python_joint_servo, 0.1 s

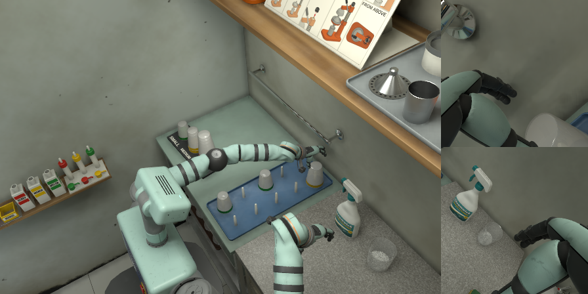R joints 111 95 -56 112 139 -116 85, 411 -299 439, 0 0 -100, 100 0 0, 81, tips 13 -10 103, 18 89 104, 3 90 105. L joints 93 26 -87 33 73 -41 60, 787 139 146, 31 1 -95, -95 -2 -31, 73, tips 13 4 105, 18 -82 105, 3 -82 106. Torso joints 254. Base. Camera 5 -737 1478, 26 64 -72, 87 -48 -12
right.servo_j([1.941, 1.666, -0.982, 1.958, 2.425, -2.027, 1.480])
right.gripper.move(0.081)
right.move_thumb(0.013, -0.010, 0.103)
right.move_index(0.018, 0.089, 0.104)
right.move_middle(0.003, 0.090, 0.105)
left.servo_j([1.622, 0.448, -1.513, 0.579, 1.274, -0.724, 1.049])
left.gripper.move(0.073)
left.move_thumb(0.013, 0.004, 0.105)
left.move_index(0.018, -0.082, 0.105)
left.move_middle(0.003, -0.082, 0.106)
torso.move(0.254)
base.move(0.000, 0.000, 0.000)

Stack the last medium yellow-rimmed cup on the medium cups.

right.servo_j([1.941, 1.666, -0.982, 1.959, 2.426, -2.028, 1.481])
left.servo_j([1.621, 0.459, -1.514, 0.594, 1.268, -0.725, 1.059])
left.move_thumb(0.013, 0.003, 0.105)
left.move_index(0.018, -0.082, 0.106)
